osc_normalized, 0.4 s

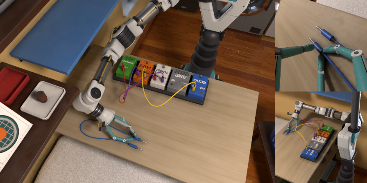R 723 -201 795, 2 76 -65, -2 -65 -76, 19, tips 0 -25 200, 10 6 199, -10 5 200. Base. Camera 1091 -6 1842, -49 -22 -84, -37 93 -2

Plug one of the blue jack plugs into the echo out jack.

[0.001, 0.002, -0.003, 0.000, 0.000, 0.000, 0.98, 0.000, 0.000, 0.000, -0.023, -0.013, 0.007, 0.031, -0.015, 0.000, 0.000, 0.000, 0.000]
